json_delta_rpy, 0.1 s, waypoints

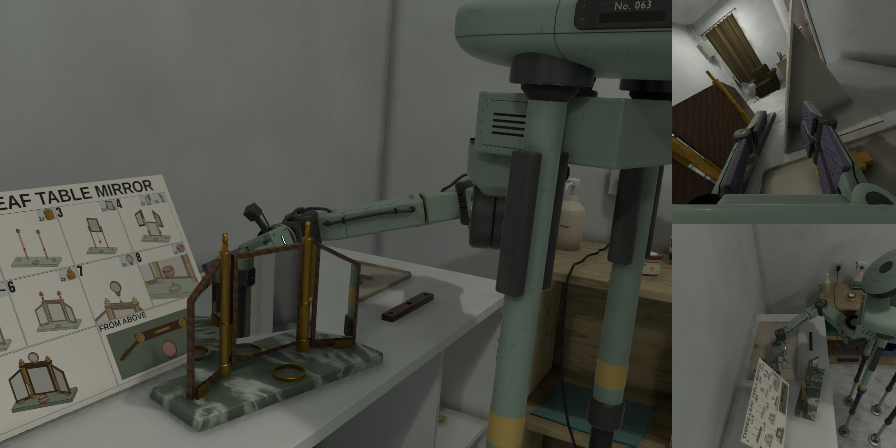R 605 245 112, -33 94 -10, 84 25 -48, 44. Base. Camera -332 839 428, 73 -65 -21, -66 -75 5

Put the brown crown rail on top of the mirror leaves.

{"arm": {"position": {"x": -13.6, "y": -83.1, "z": -2.0}, "rotation": {"roll": -7.7, "pitch": -6.2, "yaw": 3.9}}, "base": {"forward": -0.7, "left": 0.2, "turn_left": 0.0}}
